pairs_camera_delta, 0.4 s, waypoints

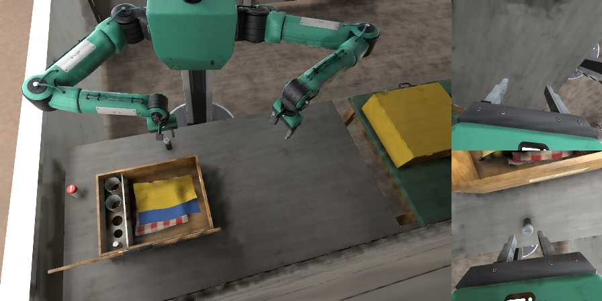R -257 -65 1115, -6 45 89, -97 19 -16, 47. L 216 -89 1014, -6 45 89, -55 -76 35, 80. Base. Camera 1092, 6 -46 -89

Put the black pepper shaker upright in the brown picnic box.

R: position x=-4 y=+22 z=+43 rotation rx=-0.1 ry=+0.1 rz=-0.1 | L: position x=+0 y=+0 z=+0 | base forward=+0 left=+0 turn_left=+0.0
